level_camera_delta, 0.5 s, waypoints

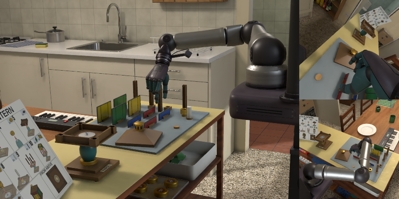R 32 463 1765, 0 100 -1, -43 -1 -90, 42, tips 15 8 124, 15 86 125, 6 44 74, -10 40 66, -22 39 59. Base. Camera 1460, -1 26 97, 100 3 0

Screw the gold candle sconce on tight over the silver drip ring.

R597567651500521500501t500500500i500501500m500500499r500500500l500500500 B500500500
